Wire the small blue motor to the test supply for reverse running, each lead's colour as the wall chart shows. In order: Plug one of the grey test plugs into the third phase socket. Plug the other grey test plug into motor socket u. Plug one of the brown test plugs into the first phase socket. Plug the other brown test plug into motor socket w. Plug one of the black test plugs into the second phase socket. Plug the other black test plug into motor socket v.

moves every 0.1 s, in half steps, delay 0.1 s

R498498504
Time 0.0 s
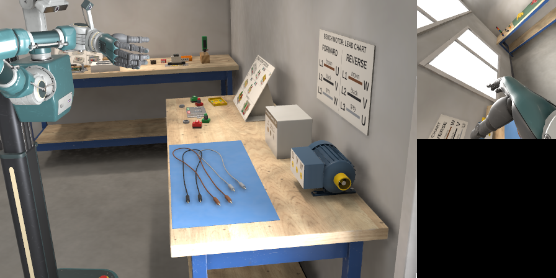C518 R450533582599510511509519402096t515488623i521606624m504606625r487607622l472604602e344527546

Rm500498500
Ri498500500m500481499r500489501l500498501
Ri496500500m500456485r500458494l502476507
Ri495500500m502444462r502436467l506446496
Rm502457456r503447447l507438468
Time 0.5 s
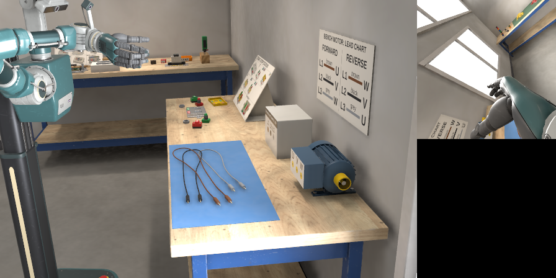C518 R450533582599510511509519402087t515488623i518605624m504574618r487579621l473591608e344527546

Ri498500500m502480467r502475452l504460454
Rm501495486
Rm500499493l501500485
Rm500500495r500500498l501500497
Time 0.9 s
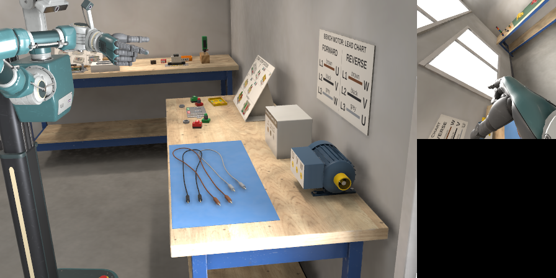C518 R450533582599510511509519402071t515488623i516605624m506543579r490540568l478539564e344527546

Rl501500498 B503502502
B511506506
Rl500500498 B523513512
Rl500500498 B535520518
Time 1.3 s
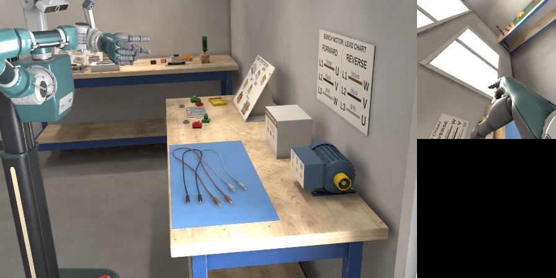C518 R452533584599509512510519402072t515488623i516605624m506543574r490540567l479539562e346527547

B544527523
B551531526
B554533528
B554532528
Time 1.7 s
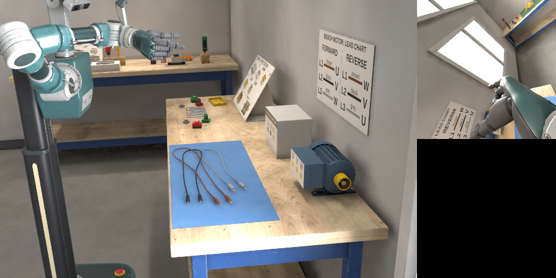C518 R477533602598510518516519403072t515488623i516605624m506543574r490540567l478539560e370526557

B551531527
B547528524
R493498501 B540524520
B530518516
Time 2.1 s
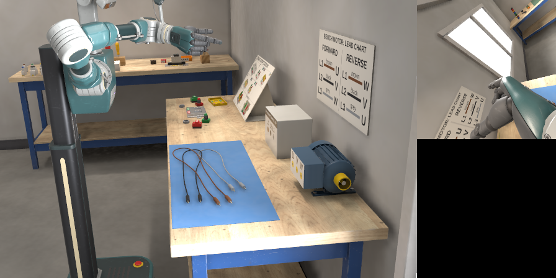C518 R503533623596510525523519405072t515488623i516605624m506543574r490540567l478539560e399527570

B519511510
hold
hold
hold
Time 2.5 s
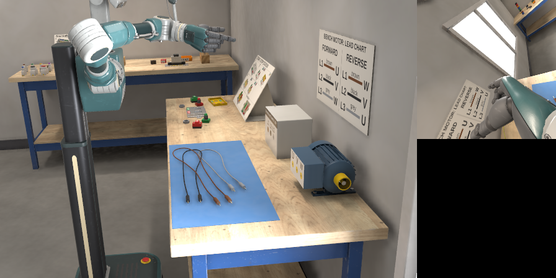C518 R511533631596510528526519405072t515488623i516605624m506543574r490540567l478539560e412528577

hold
hold
hold
hold
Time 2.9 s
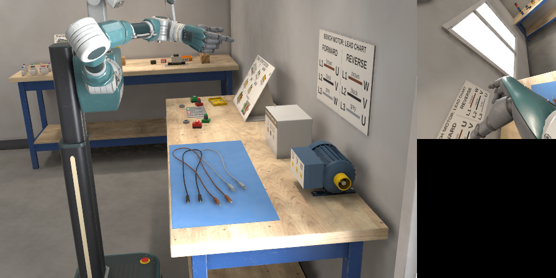C518 R510533630596510528525519405072t515488623i516605624m506543574r490540567l478539560e411527577

hold
hold
hold
hold
Re494498499
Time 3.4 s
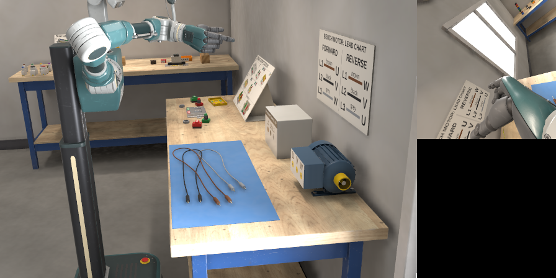C518 R510533631596510528526519405072t515488623i516605624m506543574r490540567l478539560e412527577

Re486488506
Re478478511
R498500495502502501500t500504501i499496501e479484509
R501506476507508504500t500510501i499491501e488504496
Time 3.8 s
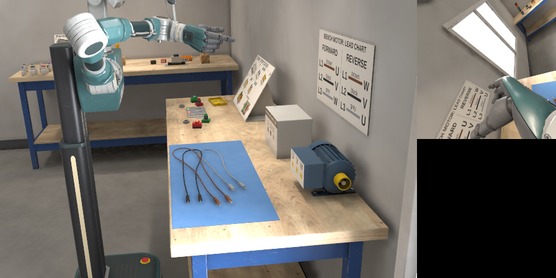C518 R510533631596509528526519405072t515488623i516605624m506543574r490540567l478539560e409524579

R503516452513514505500t500511501i500489501e491528482
R505528426520520509500t500512500i500487497
R506536412525524509500t500510495i500487490
R506544408528526511500t500512489i501486484
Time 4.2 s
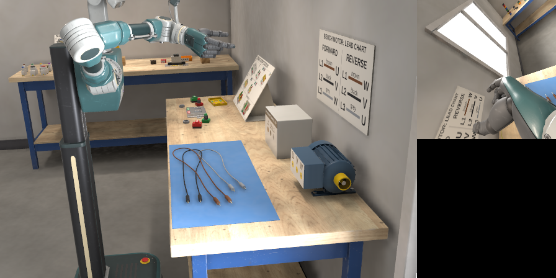C518 R511537619598511519515530406050t515501624i515590624m506543574r490540567l478539560e407527576

R503552413527526512500t500512483i501489485
R501558417529526513500t500510486i501490491
R498564422528526515500t501511492i501490498
R499570429530524516500t501511497i501489500
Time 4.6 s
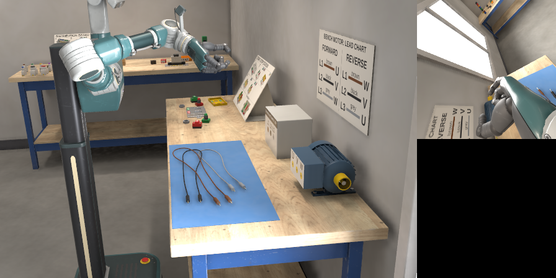C518 R513549600598517504495549413028t516516608i516575607m506543574r490540567l478539560e407540570

R498576436530524516500t501511499i501490500
R496582444530522516500t501509500i501495500
R497586451529520518500i500497500e508566489
R498592461528520519500t501502500e501534494
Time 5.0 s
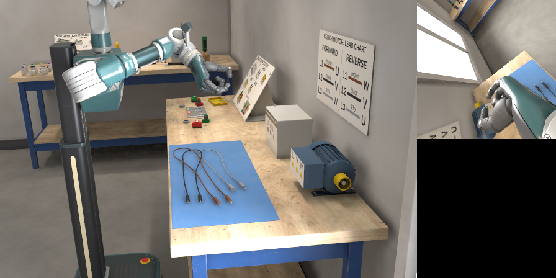C518 R512565587596529495476565427011t517528607i518565608m506543574r490540567l478539560e408554566

R496594469528520519500t500498499i501494498r500500499l501500499e499518497
R497602480530518520500t500496500i500499500e508530498
R499604488531516523500t500501500i500499500
R501608498530514525500t501509497i501493497m500500499r500501498l500500499
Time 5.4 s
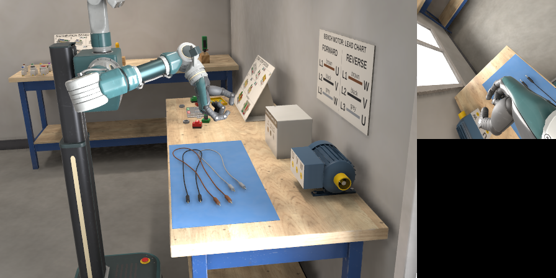C518 R512586580590544491459573446010t517527606i518562607m506543574r490540566l479539559e409561565

R500608509527512526500t500501500i500501500m500500501r500501500l500500501
R499606520525510525500t500501500m500500501r500500501l500500501
R500606530524508527500l500500501
R502602539523508528500
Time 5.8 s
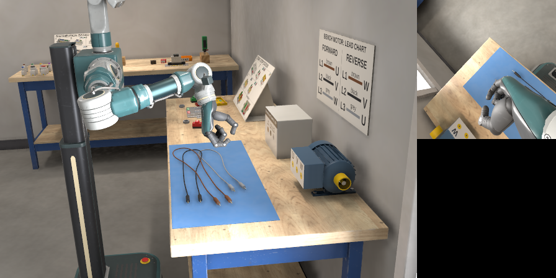C518 R512611583578562495440572466007t518531606i518562607m506543575r490540566l479539560e417579567

R501598550523506530500
R500592559519504533500
R500584568516502534500e558560535
R500568577513500536500e565534535
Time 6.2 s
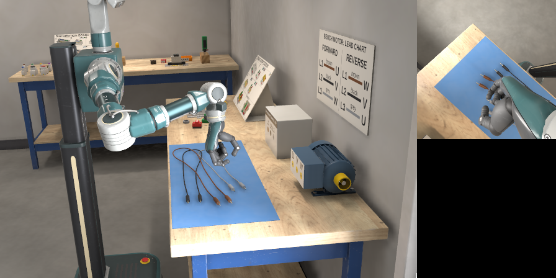C518 R512629593564576502426563476007t518531606i518563608m506543575r490540566l478539560e425592571

R497554582510498537500e570514535
R498542585504496539500e576504540
R497536582497494539500e579500547
R499524574489492537500e584488551
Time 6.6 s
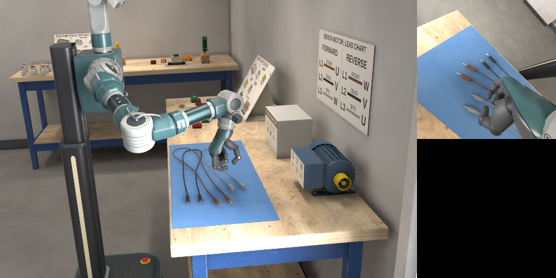C518 R512641609542590507412543478007t518531606i518563608m506543575r490540566l478539560e439597579

R501516562484492534500e581466548
R507508547475494530500e579442547
R511504531471496525500e576434549
R516506513466498518500e570444555
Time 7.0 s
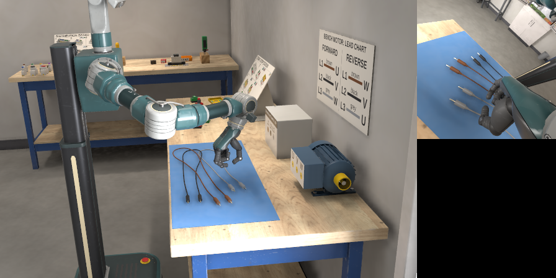C518 R512644620520598496406518469007t518531606i518563608m506543575r490540566l478539560e456591589

R518512500466500513500e559460556
R517514493468500508500e543472548
R514512491477502506500e533486540
R507504495486500501500e519494524
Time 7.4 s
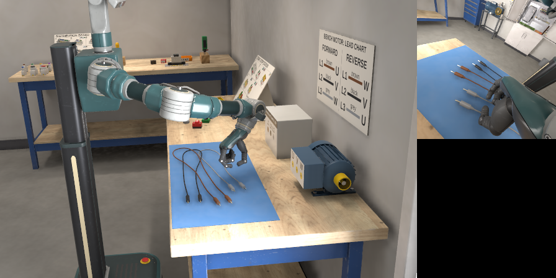C518 R516647619511596474406502467007t518531606i518563608m506543575r490540566l478539560e468581599

R503498499493500501500e510498515
hold
hold
hold
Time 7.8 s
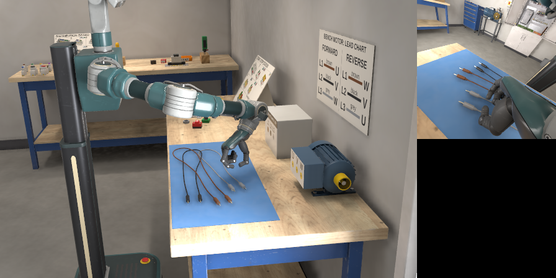C518 R517647618510595469405500468007t518531606i518563608m506543575r490540566l478539560e470580602

R497500501
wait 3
R496498503
hold
R496498503
R496498503
hold
R497498501
R504504493e506494506
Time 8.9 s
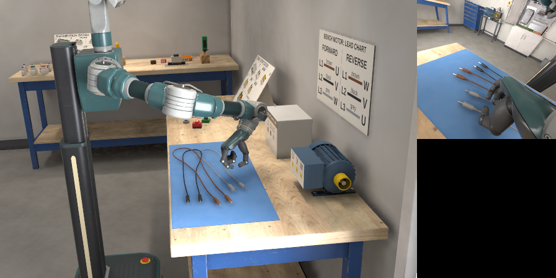C518 R516647619510595469405500467007t518531606i518563608m506543575r490540566l478539560e470580602

R511514483e507488508
R516528474500498500500e512486516
R520538470e516490522
R516542474e516496525
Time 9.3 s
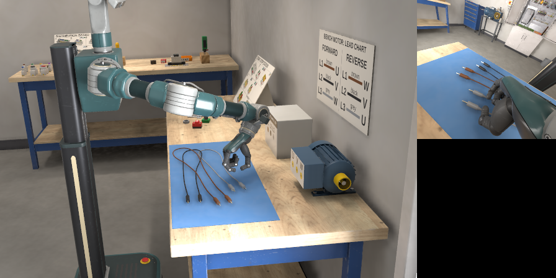C518 R519650615510595470406500467007t518531606i518563608m506543575r490540566l478539560e471578603

R511538483498498499500
R503530495
R498522499
R497510501501500498500
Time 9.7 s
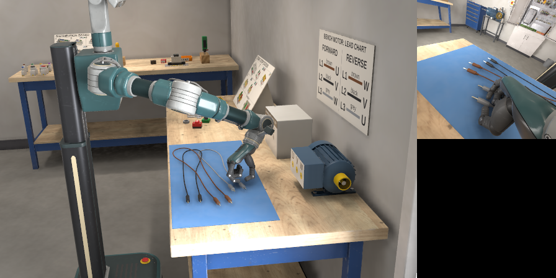C518 R522658611510595469406499466007t518531606i518563608m506543575r490540566l478539560e474579607

R497504501
hold
hold
hold
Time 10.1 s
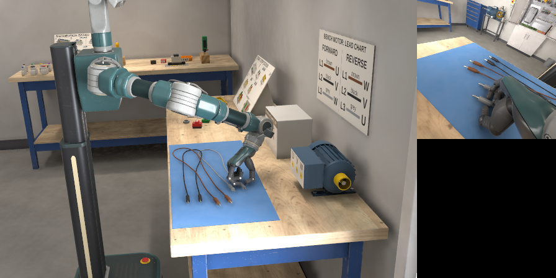C518 R522660611511595470406500466007t518531606i518563608m506543575r490540566l478539560e473580607

hold
R496500503
R497504501
R497506501
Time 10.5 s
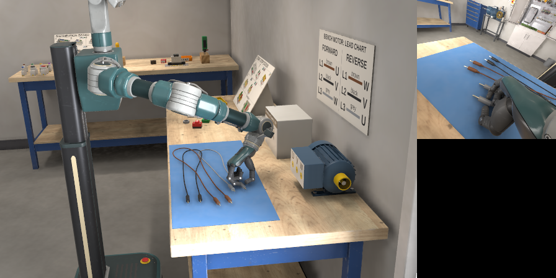C518 R522660611511595470406500466007t518531606i518563608m506543575r490540566l478539560e473580607

R499506502
R498506504
R499506502
R497506501
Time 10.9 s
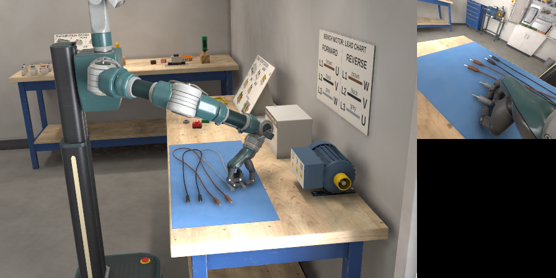C518 R522661611511595469406500466007t518531606i518563608m506543575r490540566l478539560e474581608

R497498501t499499501
hold
hold
hold
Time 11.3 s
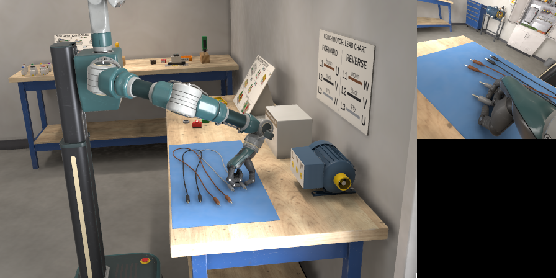C518 R522661611511595470406500466007t518531606i518563608m506543575r490540566l478539560e474581608

hold
hold
Rt500503501i500496500
R497502501t500504500i500495500
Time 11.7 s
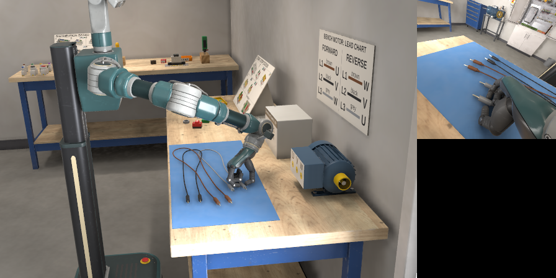C518 R522661611511595470406500466007t518531606i518563608m506543575r490540566l478539560e474581608

Rt500504500
Rt500504500i501495500
Ri500499500
Rt500500499i501498499
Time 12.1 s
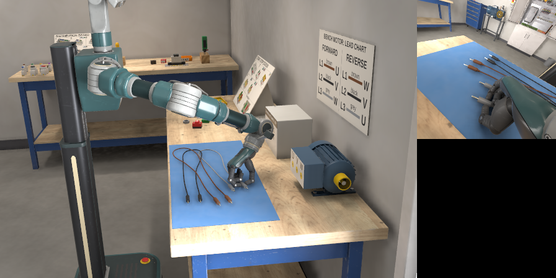C518 R522661611511595470406500466003t518533606i518559608m506543574r490540566l478539560e474581608

Rt500506496i501493496m500500498r500501498l501501498
Rt501511494i502488493m500500497r500500497l501500497
R497500501t501513493i502487492m500500497l501500497
R498492504t501513494m500500497r500500497l501500497
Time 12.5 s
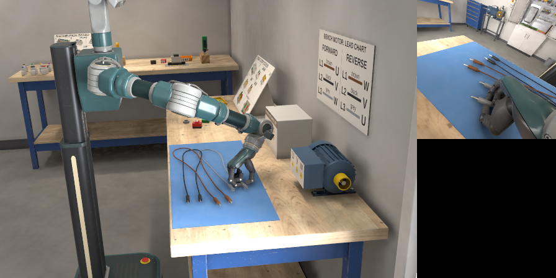C518 R522661611511595470406500466001t518535605i519557607m506543573r490540565l479539559e474581608

R497478505500498500500t501514493i502487493m500500497r500500497
R496464512500492500500t501510496i498491496m500500497l501500498
R494456520500482500500t502506497i497495498m500500497r500500497l500500498
R494452533500472500500m500500497l500500498
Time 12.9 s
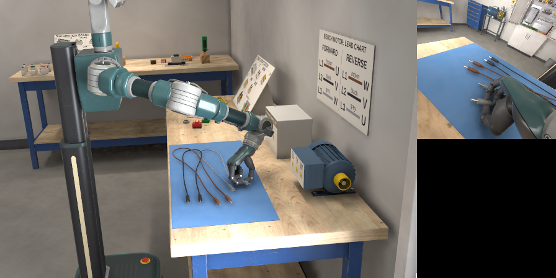C518 R521658612512595470407500464000t516535606i521556607m506543569r490540561l479539556e473579607

R493450548500466500500m500500497r500501497l500500498
R492452562500464500500m500500497r500501497l500501498
R492458570500462500500e515458519
R493466578500462500500m500501498r500501498l500501498e516458529
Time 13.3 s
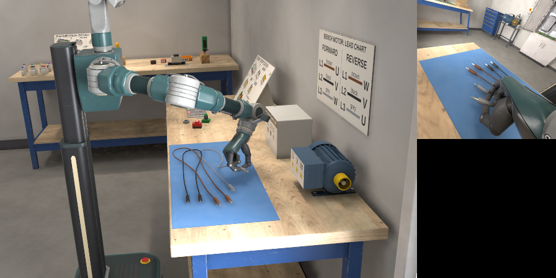C518 R521648621518595473417500445001t518534606i519557608m506543565r490541558l479540553e473573605

R493470582500462500500l500501499e517468532
R492476584499462502500r499501499l500501499e519484537
R495478586500462500500m500501499r499502499
R497482587500462500500e520480547
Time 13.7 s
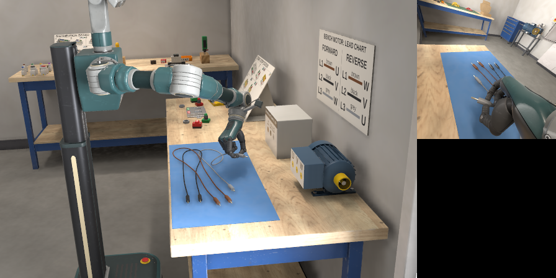C518 R520642637525595479435500424001t518534606i519557608m506544564r490541556l478541551e476566611

R499486588500462500500e522472557
R500490589500462500500e520472560
R503494588500462500500
R505496584500462500500
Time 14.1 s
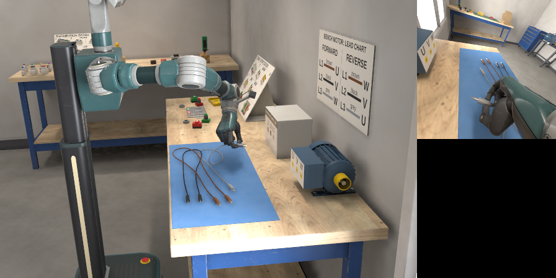C518 R520640655529594486457500410001t518534606i519557608m506545563r490543556l478541551e480561622

R509498582502462501500
R514504580502462501500
R520508574501462498500
R524512562501464498500
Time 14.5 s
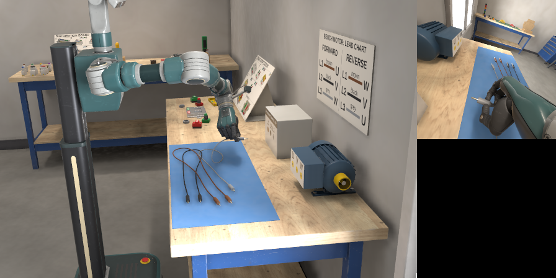C518 R522639671532595494482500402001t518534606i519557608m506545563r490543556l478541551e483560632

R525512547500468500500
R526512532500476500500
R524510519501484498500
R518510509501490498500e503518504
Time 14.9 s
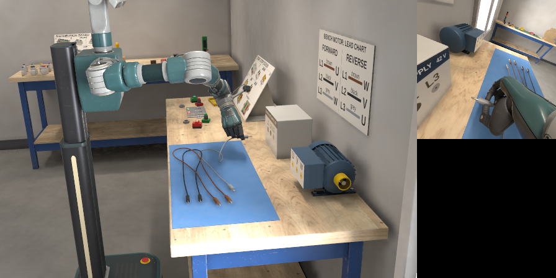C518 R527642682532595501505500400001t518534606i519557608m506545563r490543556l478541551e484561639

R512506504e502516501
R505504503e502514501
Re501504503
hold
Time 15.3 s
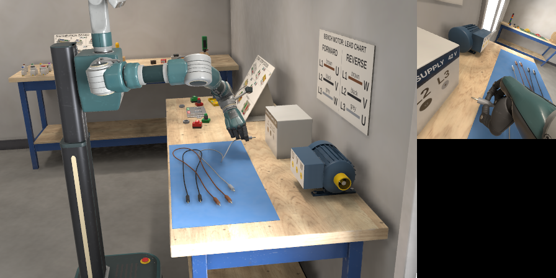C518 R531644683533594503509500400001t518535606i519557608m506545563r490543556l478541551e485563639

hold
hold
Rt502506497
hold
hold
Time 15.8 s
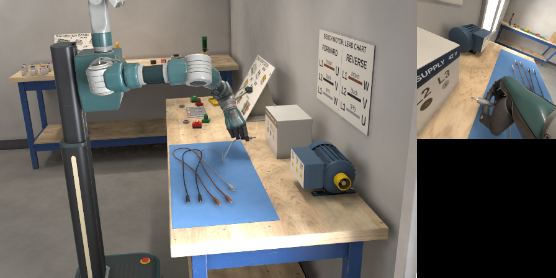C518 R531644683533594503509500400001t518534606i519557608m506545563r490543556l478541551e485563639

R514500503500502500500
R532502503500504500500
R552504505500504500500
R561504505500504500500
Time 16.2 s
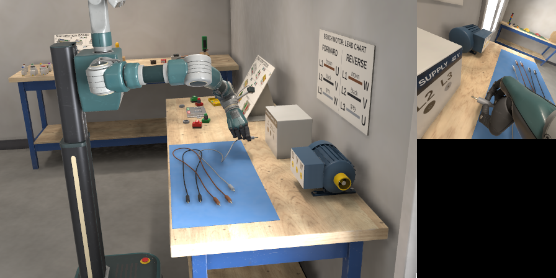C518 R534644683533594503508500400001t519534606i519557608m506545563r490543556l478541551e485564641

R556500505498504499500
R543498505t501508496i501493496
R525498504t501509496i501492496
R514498503t501506497i501495497
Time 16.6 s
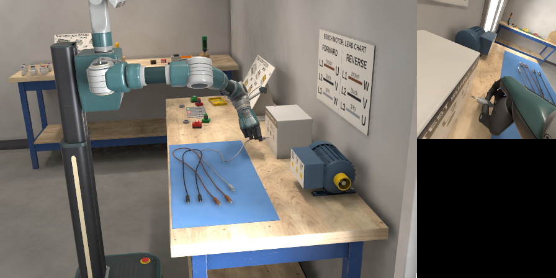C518 R545645684532595501505500400001t519534606i519557608m506545563r490543556l478541551e485567647

hold
hold
hold
hold
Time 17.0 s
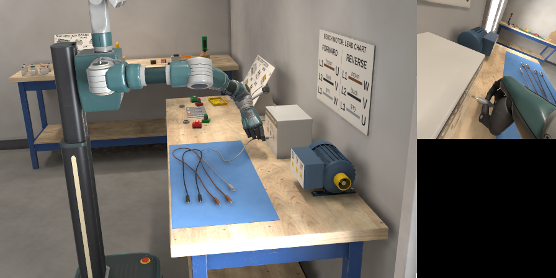C518 R547645684533594501505500400001t519534606i519557608m506545563r490543556l478541551e485568648

R500500504
hold
R502500505
R503498504
R504498502
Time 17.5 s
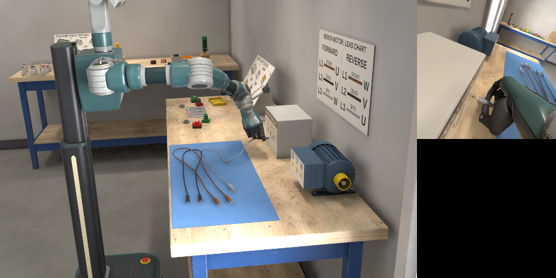C518 R548645685533594501505500400001t519534606i519557608m506545563r490543556l478541551e485568648

R504498502
R505500503
R504500502
hold
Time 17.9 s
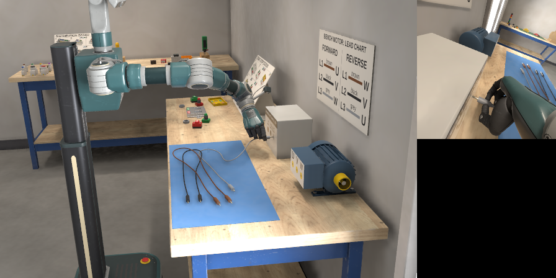C518 R549645685533594501505500400001t519534606i519557608m506545563r490543556l478541551e486568649

hold
R500496500t501508497i501492496
R502496501
R505496503t501509497i502491496
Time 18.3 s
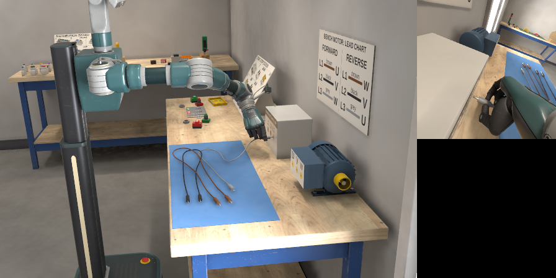C518 R549645685533594501505500400001t519535606i518557607m506545563r490543556l478541551e486568650

R512498504t502510496i502490495
R513498505t502512495i502489494
R515500506t502514493i502487492
R515500506t503515492i503485491
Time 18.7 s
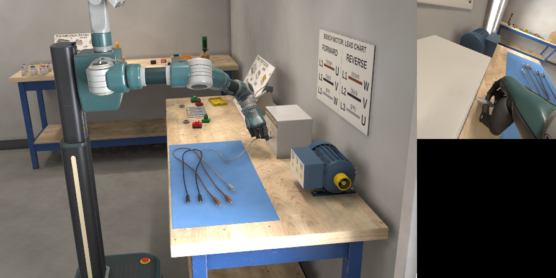C518 R551644685533594501505500400001t518535606i518557608m506545563r490543556l478541551e485569651

R518498505t504517490i504483489
R519498508t504518489i503481487
R517500507500500500500
Ri504482488
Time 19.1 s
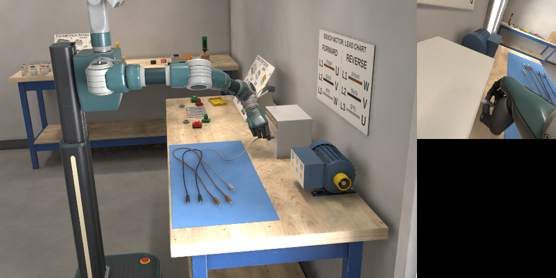C518 R553644685533595501505500400000t517536605i518557607m506545563r490543556l478541551e485570653

Rt503518489
hold
hold
hold
R501500503
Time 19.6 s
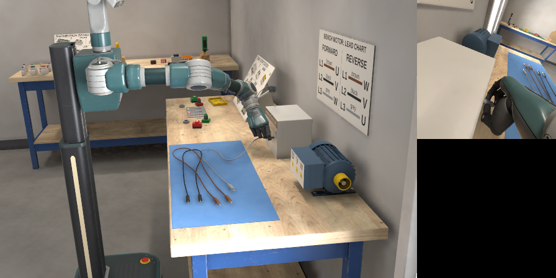C518 R553644685533594501505500400000t515537605i518557607m506545563r490543556l478541551e485570653

R495500502
R493500501
R491498500
hold
